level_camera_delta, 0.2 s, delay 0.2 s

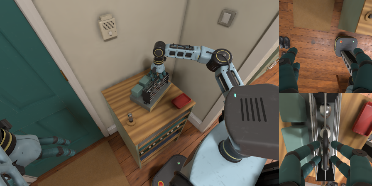R 91 606 630, 0 100 0, 80 0 -60, 21, tips 19 -19 131, 19 19 131, -19 19 131, -19 -19 131. L -265 365 70, 0 100 0, 75 0 66, 112, tips 19 66 131, 19 -66 131, -19 -66 131, -19 66 131. Base. Camera 1592, -3 77 64, 100 4 0

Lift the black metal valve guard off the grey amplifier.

R500502500500500500491t500505500i500495500m500495500r500505500 L500500500500500500500 B500500500
